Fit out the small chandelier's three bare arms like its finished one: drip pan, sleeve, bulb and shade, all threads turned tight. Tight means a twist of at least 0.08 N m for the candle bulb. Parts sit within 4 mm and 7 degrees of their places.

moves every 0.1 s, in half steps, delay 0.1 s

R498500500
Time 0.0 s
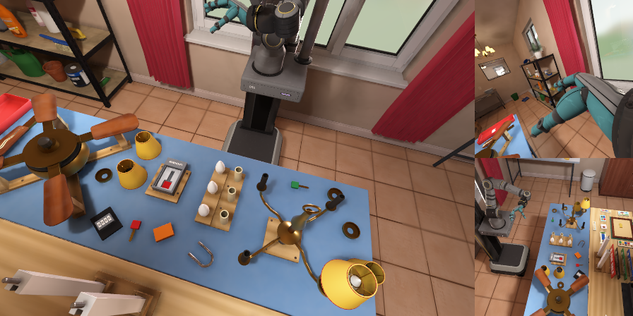C556 R485575417408536486480484597081t513490603i518589604m503590605e564552470

Rm500499500
Ri498500500m500484499
Ri496500500m500463488
R498500498i496500500m501452468
Ri497500500m502463463
Rm502482471
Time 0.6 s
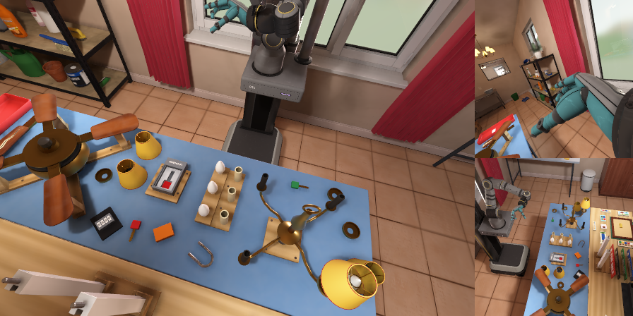C556 R485575417407535486480484597063t513490603i514589604m504542579e564552470

Rm501495487
Rm500498494
Rm500500496
R498494500
R498480500e500482500
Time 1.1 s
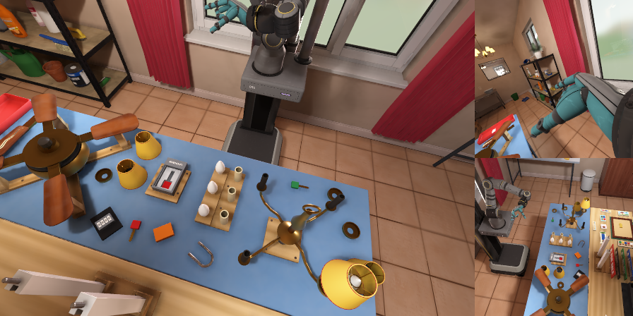C556 R485575417408536486480484597061t513489603i513589604m505537563e564552470

R498462500e500464500
R498446498e500448500
R498440498e500444500
R498444498e500444500
R498460500e500452500
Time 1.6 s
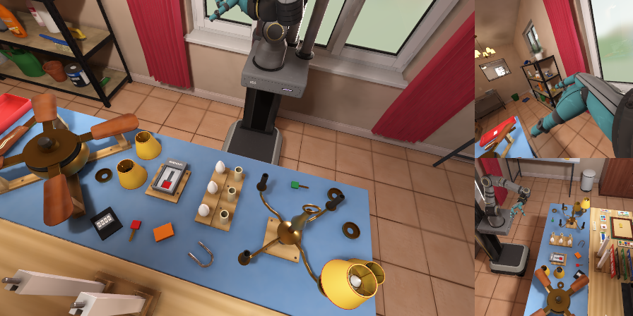C556 R485564417408535486480484597061t513489603i513589604m505537563e564543470

hold
hold
hold
hold
hold
B504496500
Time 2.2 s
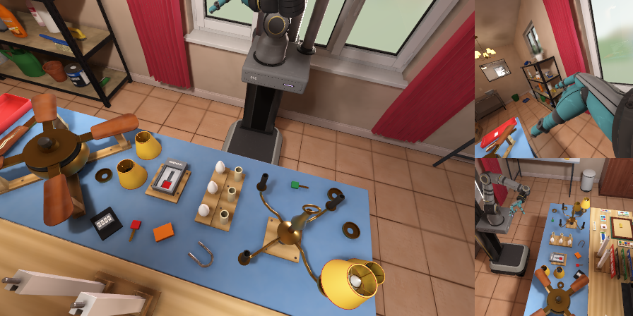C556 R485562418408536486480484597061t513489603i513589604m505537563e564539470

B512488499
B522478497
B530470496
B537463496
B542458496
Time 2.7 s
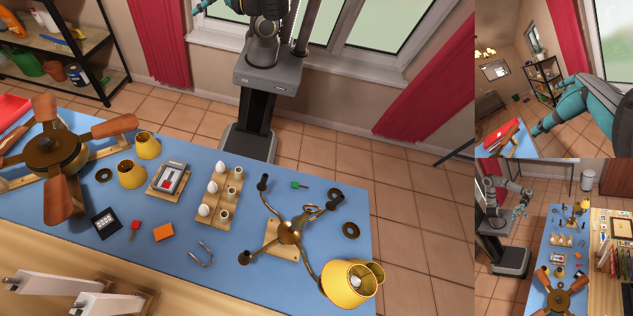C556 R469562410407535487480484597061t513489603i513589604m505537563e549539461

B545455496
B546454495
B544456495
B541459496
B535465496
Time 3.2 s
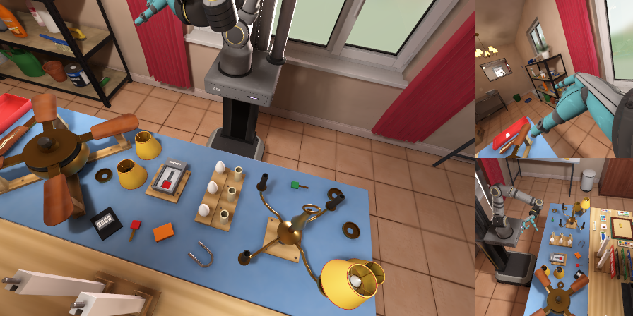C556 R439562394407536489482484597061t513489603i513589604m505537563e520539444

B528472497
B520480498
B511490499
hold
hold
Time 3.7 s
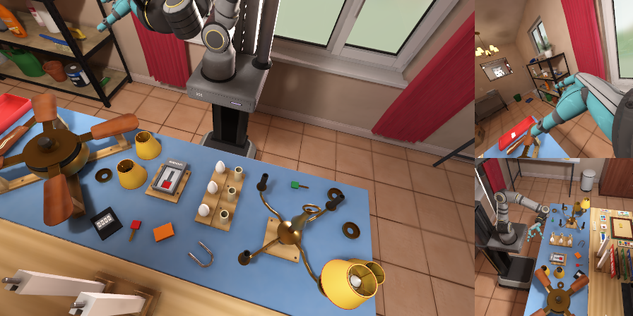C556 R427563388407536490483484597061t513489603i513589604m505537563e508539438

hold
hold
hold
hold
hold
R496500499500500498500
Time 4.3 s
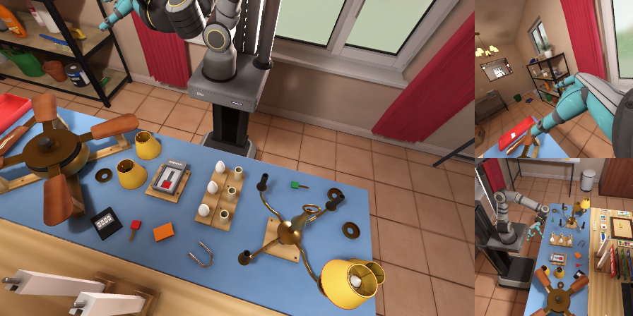C556 R427562388407535489483484597061t513489603i513589604m505537563e509539438

R487502496499496494500
R472504489496488484500
R453510480495478474500
R433520468493468465500e443482526
R413534455492458457500e422482524
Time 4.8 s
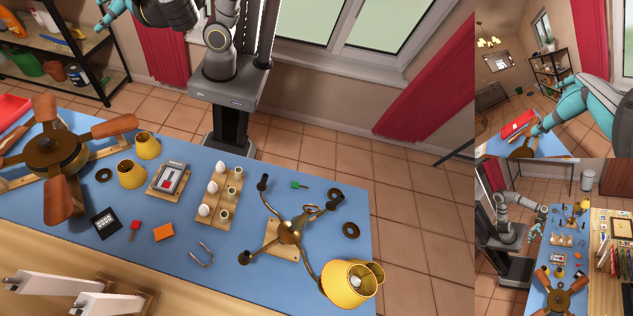C556 R420565385415548477469490595061t513489603i513589604m505537563e503537441

R398552443496450450500e404486521
R388576430497442448500e390492508
R385602418503436449500e380502493
R387632410508432455500e378514475
R395658407515430462500e381526455
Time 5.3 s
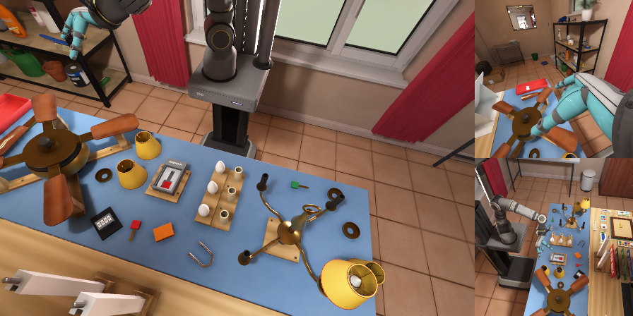C556 R401580371448571452437506578061t513489603i513589604m505537563e481536442

R410676409520428469500e393538437
R427684417525430479500e408548425
R444684429527432488500e427554417
R458672441530436496500e445556416
R470652453529442502500e461554420
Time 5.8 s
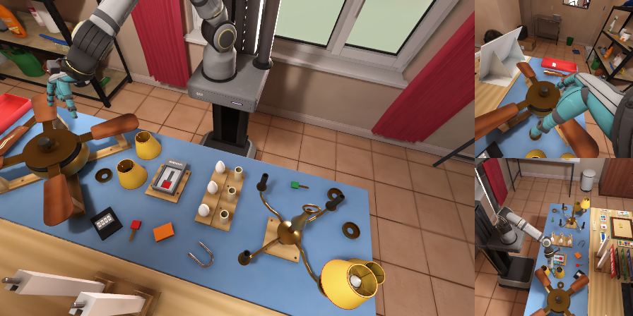C556 R388616355484585450410508542061t513489603i513589604m505537563e463545428

R480624466527450505500e475548431
R487594477521460507500e487540445
R492564487515472506500e495528462
R497534492509484505500
hold
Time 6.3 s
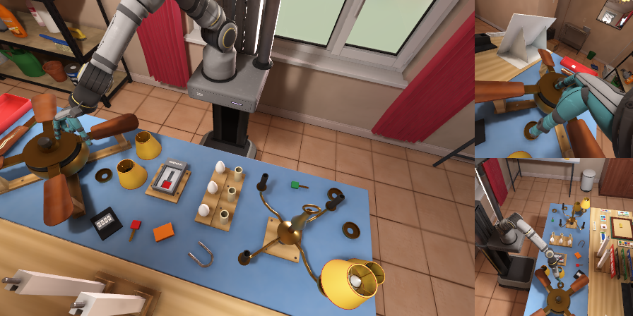C556 R385635351493591459402500518061t513489603i513589604m505537563e459553417

hold
hold
R500500500
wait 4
R500502500
R500510498502496500500t500505501i499496501
R499520494506490499500
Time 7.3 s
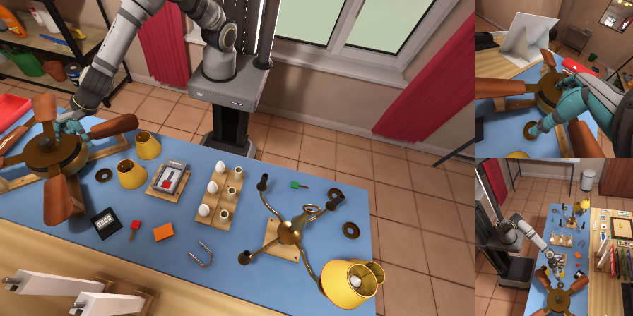C556 R385636351493591460401500516060t513490603i513588604m505537563e459553417

R499534490512482500500t500505501i500495501
R500544488516474500500t500504501i500495501
R500552488520470501500t500513502i500487502m500500498
R500554488520468501500t500502500i500498500m500500499
R500554488520468501500t500508501i500492501
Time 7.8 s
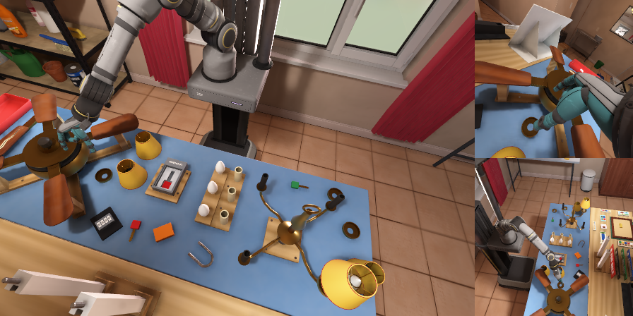C556 R386645349499595470400499500043t513501606i513576606m505537562e455558415

R500554488520470501500t501523499i502477499m500500498
R501556490520470499500t500501500i500498500m500500501
R501558490518470500500t501513499i501488499m500500499
R501566492514478500500t499486499i499516499m500500502
R501572492
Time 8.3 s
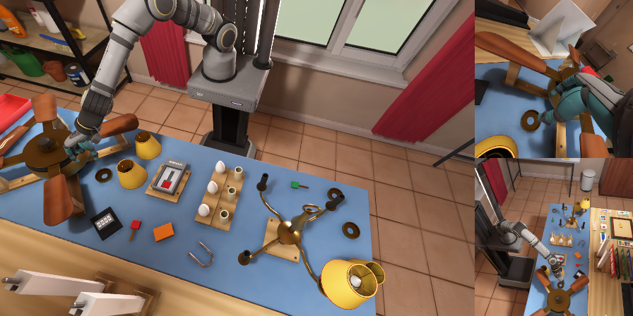C556 R386657347504598483402500479027t513512606i513566606m505537561e449565413

R501566494
R499554496500498500500t500494499
R500536498
R500520500
hold
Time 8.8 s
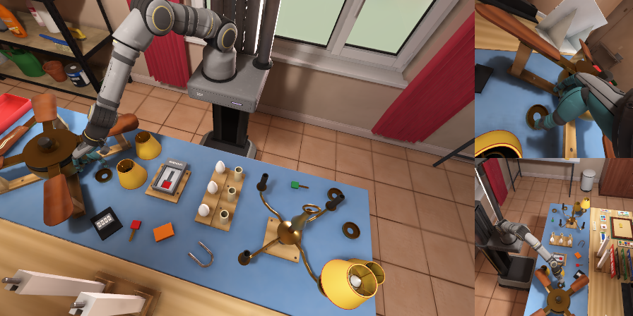C556 R386667346504599485403500477046t513500605i513579606m505537563e447572409

hold
hold
hold
R499510504
R497520506
R497534510
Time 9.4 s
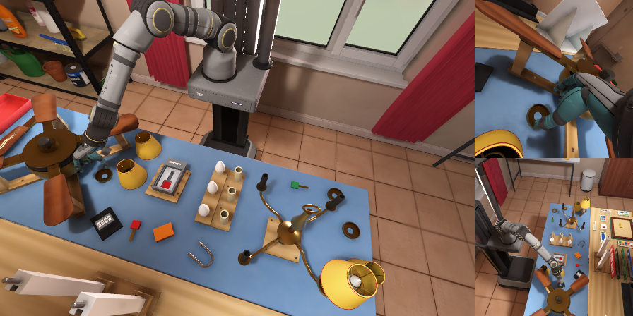C556 R386669347504599484403500477046t513499605i513579606m505537563e447572409

R498544512e507524477
R498560512
R496570513
R497566508
R499552506
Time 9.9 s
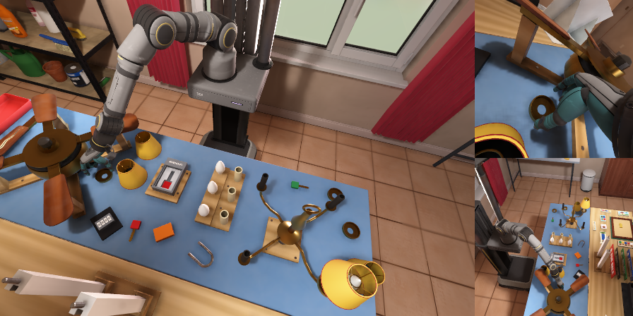C556 R385680349504599484403500477046t513499605i513579606m505537563e449579404

R500534502
R500520500
hold
R498504500
hold
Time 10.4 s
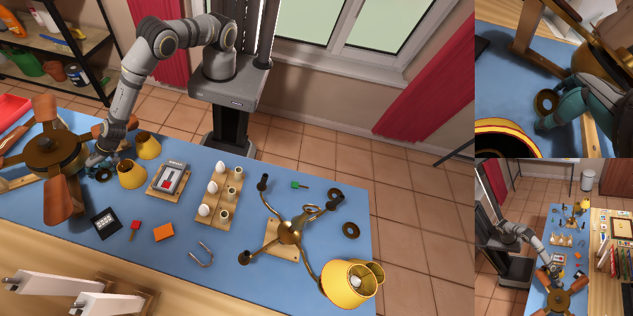C556 R385685349504599484403500477047t513499605i513579606m505537563e449583401

hold
R500498500t500502500i500499500
Rt500508500i500493500
Rt500511500i500490500
R500498500t500511500i500490500
Rt500510500i500491500
Rt500502500i500498500m500500499
Rt500507500i501493500m500500497
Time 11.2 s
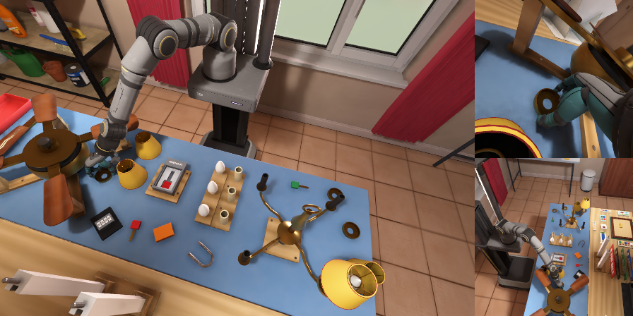C556 R385685349504599484403500477036t513506605i512572606m505537563e449583402

Rt500512499i501488499
Rm500500497
Rt501514499i501486499m500500497
R500492500
R500482500t501514499m500500497
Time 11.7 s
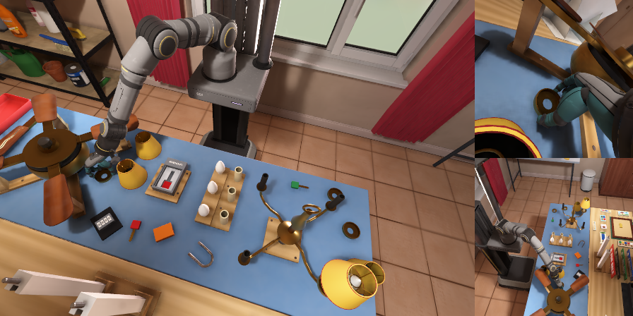C556 R385685349504599484403500477035t512507605i513571605m505537558e449583402

R500464500
R500446500
R504426499m500500498
R508408501
R524396499498498500500
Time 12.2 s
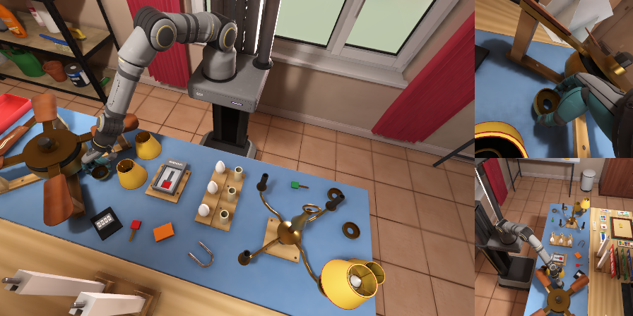C556 R385676349504599484403500477035t512507605i513571606m505537555e448574406

R548390496498496498500m500500498
R574392492496494499500e549410534
R590398490496494499500e561412532
R601406489496494499500
R607414488496494497500
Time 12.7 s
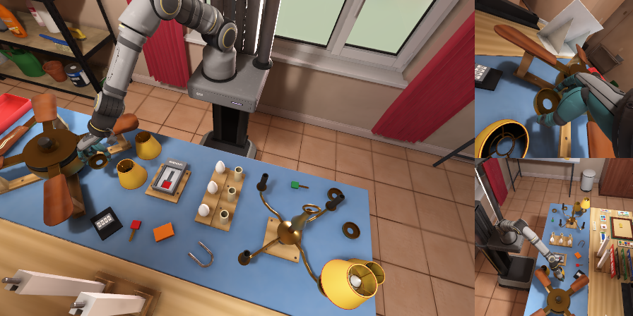C556 R397654348504598482403500474035t512507605i513571606m505537553e458557413

R615420485494494497500
R619428485
R625438484494496497500
R629446485496496497500
R631454485496494497500
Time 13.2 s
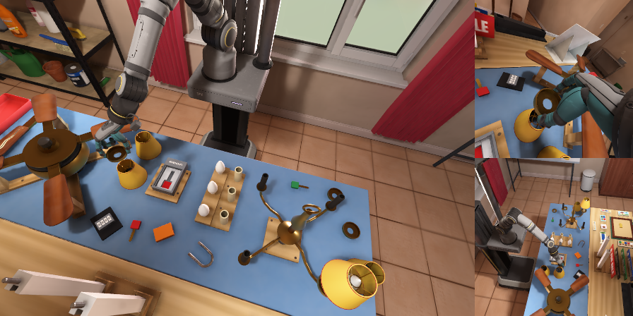C556 R420639344506597478404500471035t512507605i513571606m505537553e470545421

R633460485496494499500t502514499m500501499
R633466485496494499500
R635472483494494499500
R635476483494494497500
R635480483494494497500
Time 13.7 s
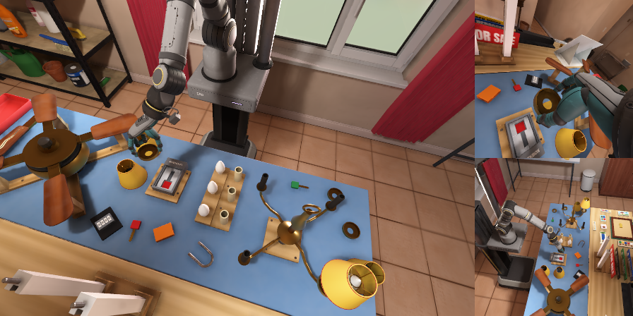C556 R447632341508596474406499467035t513507605i513571606m505538552e480540426

R637484482496494497500
R637486482496496497500
R637488482496496497500
R637490484496494497500
R637494484494494497500
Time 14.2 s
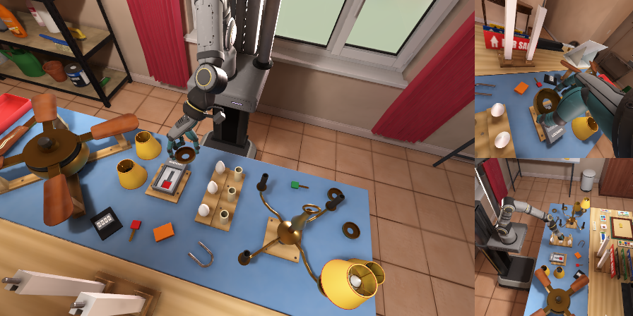C556 R475629337511595471407500464035t513507605i513571606m505538552e486540426

R637496484494494497500
R637498482494494497500
R637498482496494497500
R637502482496494497500
R637508482496494497500
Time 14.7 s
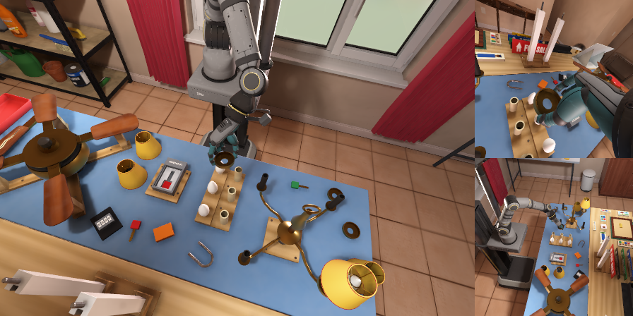C556 R506628333514594468408500460035t513507605i513571606m505538552e492543419

R627516486494494497500e547532456
R613524487
R588528491496496499500
R560534492
R534532496498498498500
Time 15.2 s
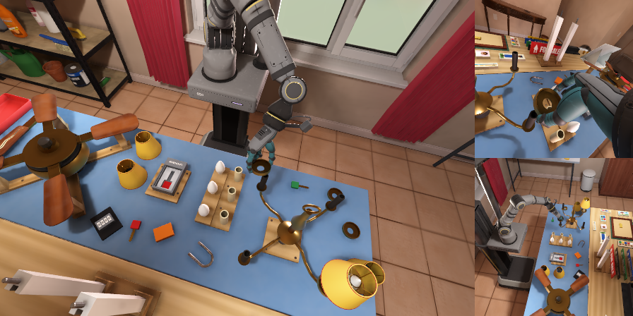C556 R526632330516593466409500458035t513507605i513571606m505538552e500549411

R514524498
R504514499
hold
hold
hold
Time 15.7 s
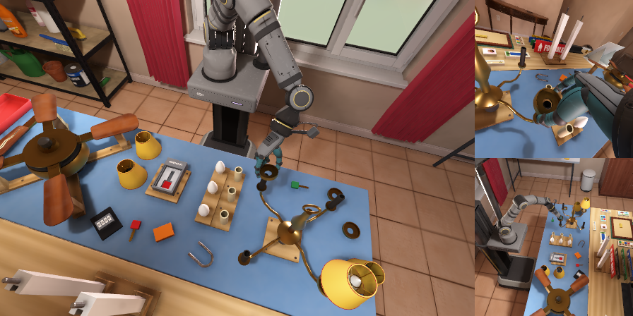C556 R530636330517592465410500457035t513507605i513571606m505538552e501551409

R498500500
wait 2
R496500501
R492504503498500500500
R491508505496500499500
R490510503
R492510501
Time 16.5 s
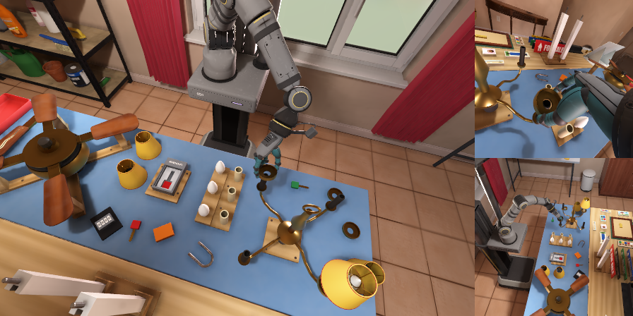C556 R529637330517592464410500457035t513507605i513571606m505538552e501551409

R492510497
R493510495
R495508493500500502500
R499508494504500503500
R501506496509500505500
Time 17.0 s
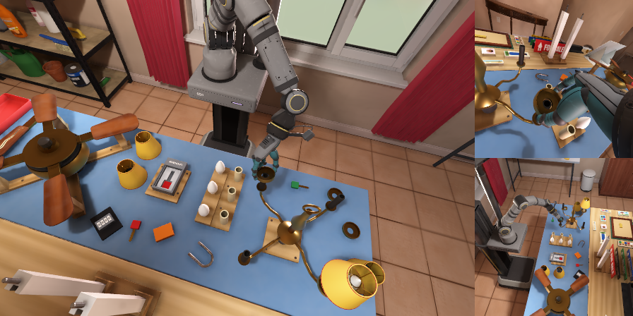C556 R528640329516592464410499457035t513507605i513571606m505538552e501552408

R500506498511500505500
R500504498508500503500
R498504500506500503500
hold
R498500500
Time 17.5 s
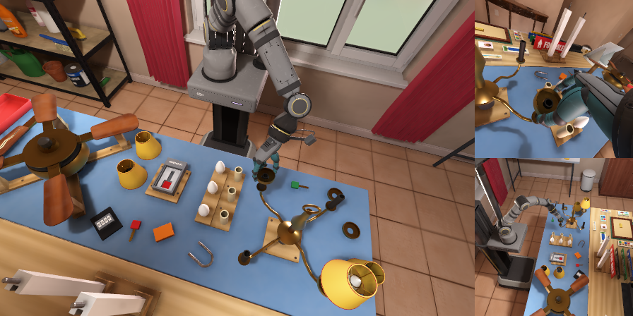C556 R528641329514594469410499457035t513507605i513571606m505538552e502554406

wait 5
R496496501
hold
hold
hold
hold
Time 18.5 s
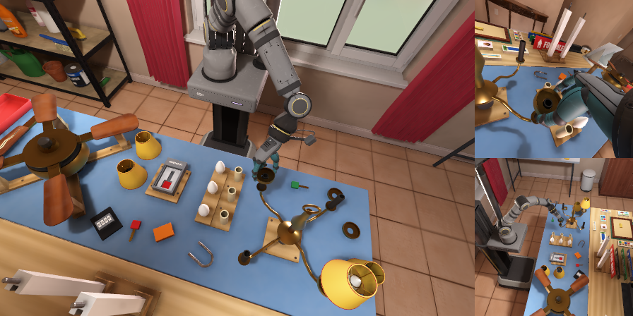C556 R528641329514594469410499457035t513507605i513571606m505538552e501554406

R498506500494500497500
R496514502489500493500
R496526502
R496534502
R498544502
R498548500
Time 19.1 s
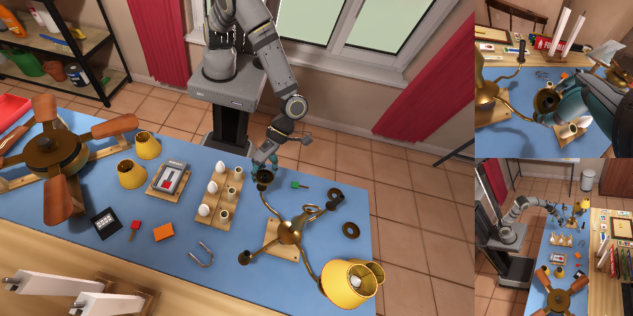C556 R528645329516592465410499457035t513507605i513571606m505538552e502555405

R498552500
R498548500
R498540500
R498530500
R498520500
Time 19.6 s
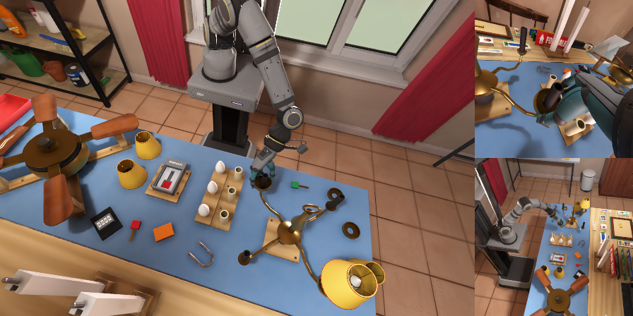C556 R528654329516592465410499457035t513507605i513571606m505538552e504559402

R498512500
R498506500
hold
hold
hold
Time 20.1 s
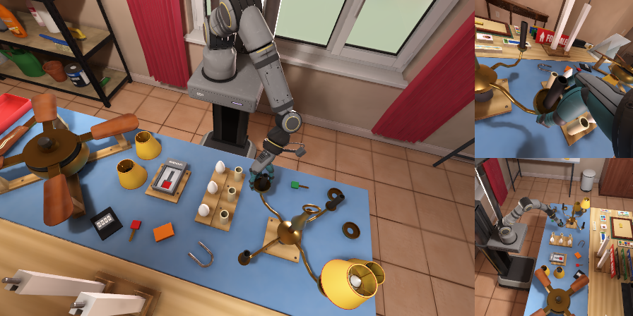C556 R528657329516592465410499457035t513507605i513571606m505538552e505560401

Rt500507500i500493500
Rt500499500i500499500
Ri500501500
Rt500499500i500502500
Rt500499500i500502500
